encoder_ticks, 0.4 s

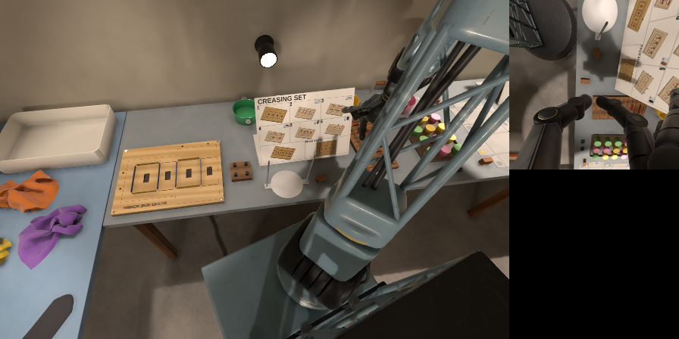R joints 65 13 11 129 0 35 -40, 344 -398 286, 6 -2 -100, 96 -26 7, 6, tips 0 -16 176, 30 125 157, 0 13 178, -30 124 157. Torso joints 583. Base. Head -25 56. Camera 4 173 922, 50 -23 -83, -42 -91 0
2793,2201,2168,3513,2047,2445,1590,6,0,-16,176,30,125,157,0,13,178,-30,124,157,583,0,0,2048,1763,2689

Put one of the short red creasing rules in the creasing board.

2828,2321,2150,3386,2014,2459,1556,6,0,-15,176,30,125,157,0,14,178,-30,125,157,584,0,0,2048,1763,2689
